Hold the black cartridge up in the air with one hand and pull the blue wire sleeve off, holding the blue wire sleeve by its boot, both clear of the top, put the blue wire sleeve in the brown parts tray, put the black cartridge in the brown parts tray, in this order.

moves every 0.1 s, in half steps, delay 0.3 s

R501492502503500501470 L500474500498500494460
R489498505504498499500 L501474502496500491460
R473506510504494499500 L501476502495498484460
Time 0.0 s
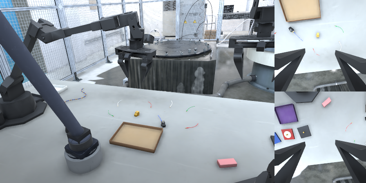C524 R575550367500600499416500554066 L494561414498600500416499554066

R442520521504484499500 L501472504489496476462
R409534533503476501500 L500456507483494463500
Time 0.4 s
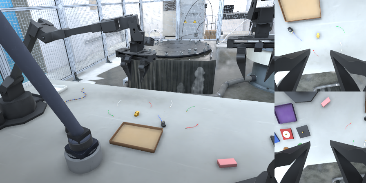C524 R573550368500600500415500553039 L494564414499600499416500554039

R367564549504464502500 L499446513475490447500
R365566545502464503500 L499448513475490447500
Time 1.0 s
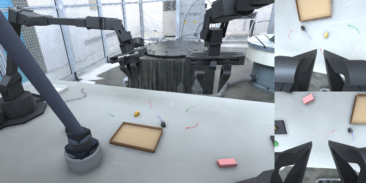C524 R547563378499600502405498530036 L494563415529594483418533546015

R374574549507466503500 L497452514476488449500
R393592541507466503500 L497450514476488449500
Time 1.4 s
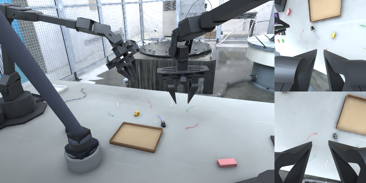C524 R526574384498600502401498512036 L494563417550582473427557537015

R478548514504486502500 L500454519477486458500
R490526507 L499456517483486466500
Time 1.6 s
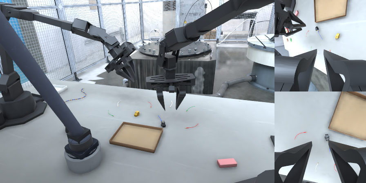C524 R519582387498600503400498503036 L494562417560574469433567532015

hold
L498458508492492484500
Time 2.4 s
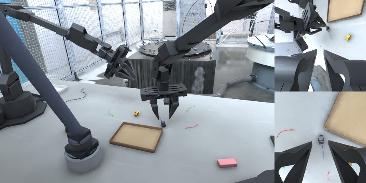C524 R515590389496600504400497495036 L494561420575556465447583518015

R497528502503494501500
R497528502
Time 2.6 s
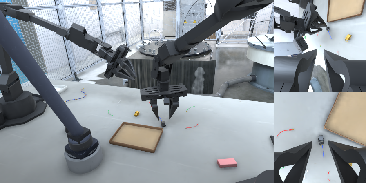C524 R515590389496600504400497495036 L494561420575556465447583518015

R498522501
hold
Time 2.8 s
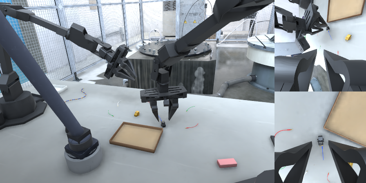C524 R515592389496600504400496494036 L494561420575556465447583518015

hold
hold
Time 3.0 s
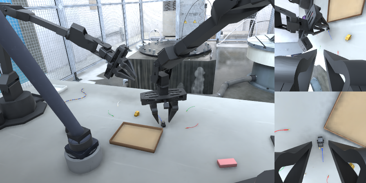C524 R515594389496600505400496493036 L494561420575556465447583518015

R500502500501498502464
hold
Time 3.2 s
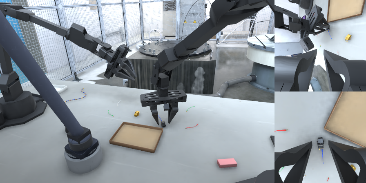C524 R515595389496600505400496493036 L494561420575556465447583518015

hold
R500500500
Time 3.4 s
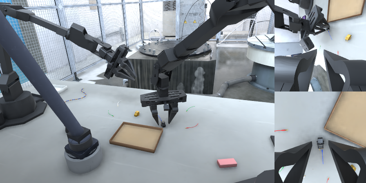C524 R515596389496600505400496493036 L494561420575556465447583518015

hold
hold
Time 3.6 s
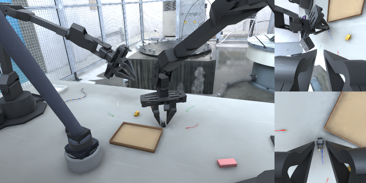C524 R514596389496600505400496492020 L494561420575556465447583518015

hold
hold
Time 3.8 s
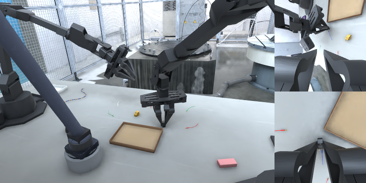C524 R514596389495600505400496492011 L494561420575556465447583518015

R498476508506500501500 L501466502
R497454514509502503500 L503470501502500492500
R495440515511506510500 L506476498
R492428517512512518500 L509486496
R489414524514520529500 L513494494
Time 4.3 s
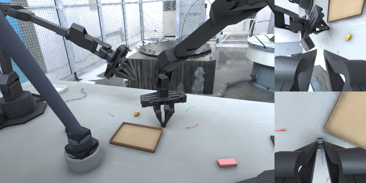C524 R515596389496600505400496492011 L494561420575556465447583518015

R488410525514526536500 L516502492499500496500
R485410531513528542500 L520510490499500498500
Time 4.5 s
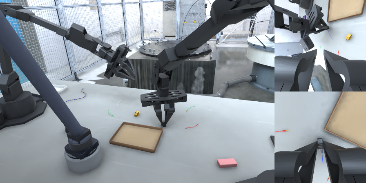C524 R515594389495600505400495493011 L494561420576555465448583518015

R482416538513530542500 L522510490
R477426546513530542500 L524508489499500498500
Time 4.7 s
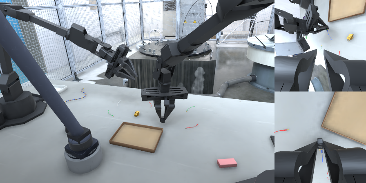C524 R514590390488599506401489499011 L495561420576554465449584519015

R474430555513532542500 L524506489
R470432563516532542500 L527506490499500498500
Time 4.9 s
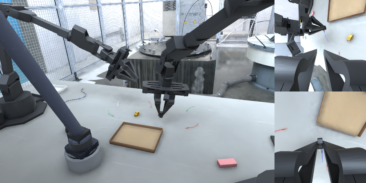C524 R513585392479597509403478506011 L496563419576555465448584518015

R468436569516532542500 L528506489
R468444569516530542500 L528504489
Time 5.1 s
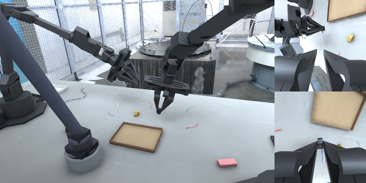C524 R511583394471595511406469514011 L497565418576555465448583518015

R472452566514528539500 L528502489501500497500
R478464555509524532500 L525498491
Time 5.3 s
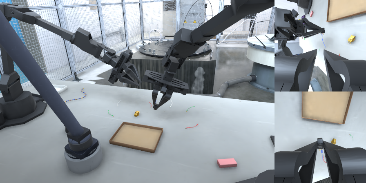C524 R509580398462591516411459522011 L498566417575555465447583518015

R487474542505518523500 L520494494
R494480530504512514500 L514490496
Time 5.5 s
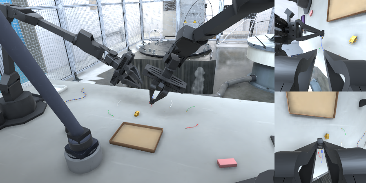C524 R506577402454586522418449527011 L500568417575556464447583518015

hold
hold
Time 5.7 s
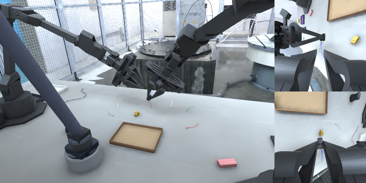C524 R505575405448582526424442531011 L501569416575556464447583518015

hold
R499486513
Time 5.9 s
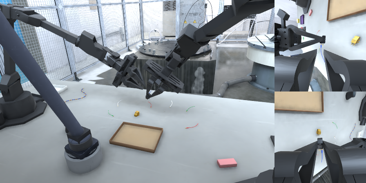C524 R504574407446580527427440533011 L502569416575556465447583518015

hold
hold
L513490498
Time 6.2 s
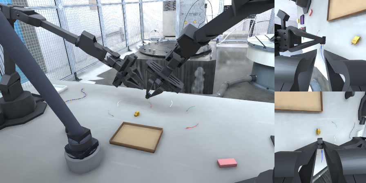C524 R504574407446580527428440534011 L502569416575556465447583518015

L518496495
L531506492500500493500
L538512489499498491500
L537512490498498489500
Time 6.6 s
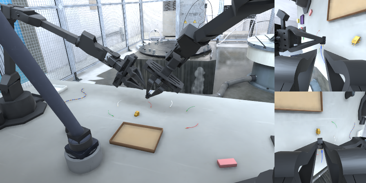C524 R504574407446580527428440534011 L502570416575556465447583518015

L531506492
hold
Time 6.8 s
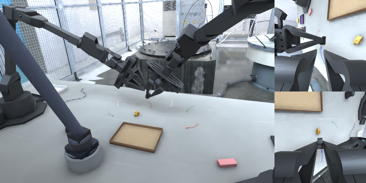C524 R504574407446580527428440534011 L504571415575555464448583519015

hold
hold
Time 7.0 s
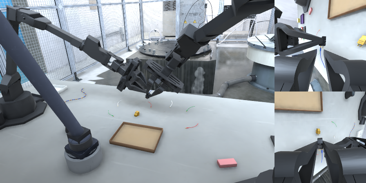C524 R504574407446580527428440534011 L506573414576554465449584518015

hold
hold
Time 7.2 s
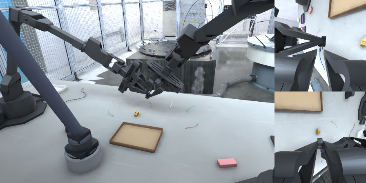C524 R504574407446580527428440534011 L507574414577553465449584517015

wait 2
L509482499501498494500
L508480502
hold
L506480501501500494500
